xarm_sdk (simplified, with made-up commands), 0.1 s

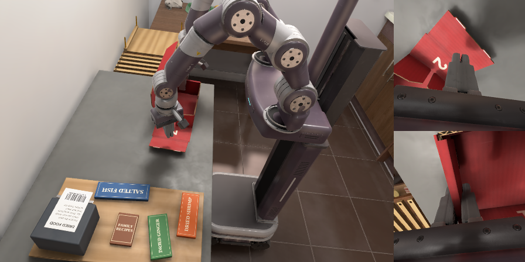R 406 -141 919, 0 -2 -100, 8 100 -2, 13. L 428 201 963, -8 -12 -99, 85 51 -13, 2. Base. Camera 376 850 1636, -5 -71 -71, -99 -5 11
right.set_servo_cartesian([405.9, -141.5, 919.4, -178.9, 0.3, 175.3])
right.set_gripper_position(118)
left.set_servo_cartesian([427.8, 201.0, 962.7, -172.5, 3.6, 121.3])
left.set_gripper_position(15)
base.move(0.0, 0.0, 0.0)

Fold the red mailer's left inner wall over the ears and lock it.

right.set_servo_cartesian([405.5, -141.3, 912.7, -178.0, -0.4, 175.2])
right.set_gripper_position(65)
left.set_servo_cartesian([431.1, 228.9, 949.1, -168.0, 3.2, 142.8])
left.set_gripper_position(53)
base.move(0.1, 0.0, 0.0)
